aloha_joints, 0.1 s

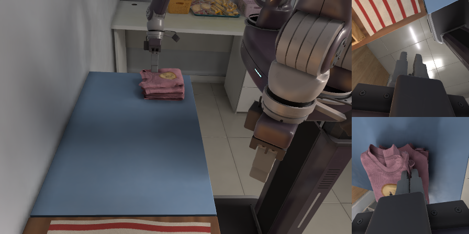R joints 40 69 9 78 29 45 -64, 404 -378 847, 0 45 -89, -1 -89 -45, 6. L joints 46 -6 36 127 0 24 -80, 221 352 1050, -1 0 -100, -57 -82 0, 15. Torso joints 806. Base. Camera 410 660 1391, -9 -79 -60, -100 5 7
[0.796, -0.110, 0.621, 2.221, -0.003, 0.414, -1.398, 0.16, 0.700, 1.211, 0.157, 1.370, 0.503, 0.785, -1.122, 0.07, 0.806, 0.000, 0.000, 0.000]

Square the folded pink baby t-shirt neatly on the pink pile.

[0.795, -0.110, 0.621, 2.221, -0.003, 0.414, -1.398, 0.16, 0.709, 1.219, 0.154, 1.360, 0.503, 0.799, -1.122, 0.07, 0.806, 0.000, 0.000, 0.000]
